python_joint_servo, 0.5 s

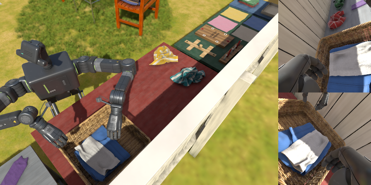R joints 117 43 -86 114 84 -70 42, 490 -85 978, 0 0 -100, 84 55 0, 44, tips 15 17 125, 21 76 125, 4 76 126, -12 76 122, -28 78 110. L joints 115 46 -88 87 98 -66 0, 598 186 987, 2 2 -100, -75 67 0, 44, tips 15 -17 124, 21 -76 125, 4 -77 125, -12 -77 121, -27 -79 109. Torso joints 175. Base. Camera 1068 65 1951, -53 32 -79, 50 87 2
right.servo_j([2.039, 0.757, -1.495, 1.989, 1.464, -1.229, 0.725])
right.gripper.move(0.044)
right.move_thumb(0.015, 0.017, 0.125)
right.move_index(0.021, 0.076, 0.125)
right.move_middle(0.004, 0.076, 0.126)
right.move_ring(-0.012, 0.076, 0.122)
right.move_little(-0.028, 0.078, 0.110)
left.servo_j([2.013, 0.803, -1.534, 1.514, 1.716, -1.160, 0.000])
left.gripper.move(0.044)
left.move_thumb(0.015, -0.017, 0.124)
left.move_index(0.021, -0.076, 0.125)
left.move_middle(0.004, -0.077, 0.125)
left.move_ring(-0.012, -0.077, 0.121)
left.move_little(-0.027, -0.079, 0.109)
torso.move(0.175)
base.move(0.000, 0.000, 0.000)

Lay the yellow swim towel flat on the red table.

right.servo_j([2.100, 0.733, -1.529, 2.073, 1.367, -1.389, 1.117])
right.move_index(0.021, 0.077, 0.126)
right.move_middle(0.004, 0.076, 0.125)
right.move_little(-0.027, 0.078, 0.109)
left.servo_j([2.028, 0.925, -1.530, 1.627, 1.696, -1.191, 0.089])
left.gripper.move(0.045)
left.move_index(0.021, -0.077, 0.125)
torso.move(0.176)
